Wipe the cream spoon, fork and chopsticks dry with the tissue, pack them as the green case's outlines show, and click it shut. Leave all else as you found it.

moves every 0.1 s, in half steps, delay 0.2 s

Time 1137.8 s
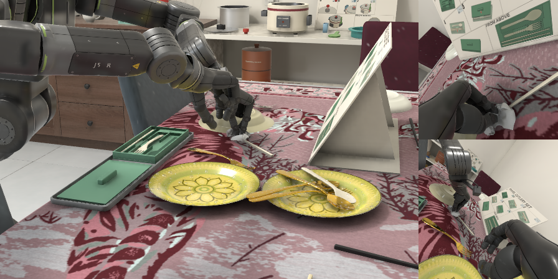C518 R506576515522594526560466573018t515531624i524564625m507563625r490541566l479539559e417527445 L520606585500600500410500456000t519459625i526449626m505457623r490457556l478458551e481545650

L507500485
hold
hold
hold
hold
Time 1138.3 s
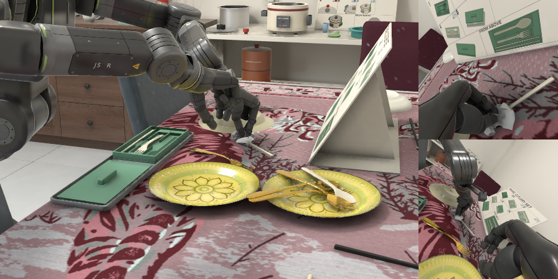C518 R506576515522594526560466573018t515531624i524564625m507563625r490541566l479539559e417527445 L523606581500600500410500456000t519459625i526449626m505457623r490457556l478458551e482546647

L506498491
L512498480
L515498472
L513498474t498482493i495511496m500504498e504494468
L513498474t499480492i495512495
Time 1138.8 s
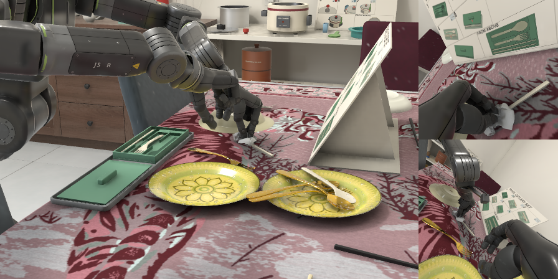C518 R506576515522594526560466573018t515531624i524564625m507563625r490541566l479539559e417527445 L525606577500600500410500456000t519459625i526449626m505457623r490457556l478458551e482546643

L514498476
L514498476t498482493
L514498476t498481492m500505497
L515498474t498483493i495512495m500504497
L513498474t498485494i495511496m500503498
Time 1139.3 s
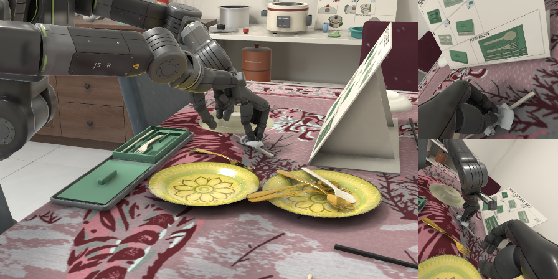C518 R506576515522594526560466573018t515531624i524564625m507563625r490541566l479539559e417527445 L529606570500600500410500456000t519458625i526448626m505457623r490457556l478458551e482545635

L513500474t497490497i496509497m501501500
L513500474t497491497m501500500
L513498474t498490497m501501500
L512500476t498488496i496510497m500502499
L512500476t498486494i495510496m500503498
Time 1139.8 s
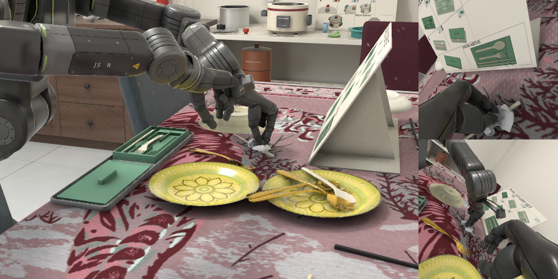C518 R506576515522594526560466573018t515531624i524564625m507563625r490541566l479539559e417527445 L532606563500600500410500456000t519458625i526448626m506456624r490457556l478458551e482545626

L511498473t497488495i496510496
L511498473t497486495i496511496
L513498474t497488496i496510497m499502499
L513498474t496490497i496509497m499501500
L511498473m499502499
